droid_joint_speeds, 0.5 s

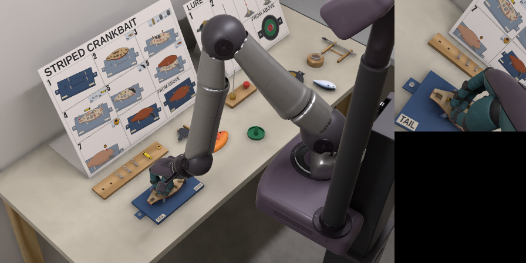R joints -26 46 13 125 57 -40 -21, 420 190 47, 2 -1 -100, 99 -11 2, 3, tips 15 37 124, 24 53 125, 6 56 126, -10 42 59, -22 41 54. Torso joints 787. Base. Camera -303 1023 1408, 41 -57 -71, -80 -59 1

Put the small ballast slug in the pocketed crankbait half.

[0.00, 0.01, 0.00, 0.00, -0.01, -0.01, 0.01, 1.00, 0.000, 0.000, 0.000, 0.000, 0.000, 0.000, 0.000, 0.000, 0.000, 0.000, 0.000, 0.000, 0.000, 0.000, 0.000, 0.000, 0.000, 0.000, 0.000]
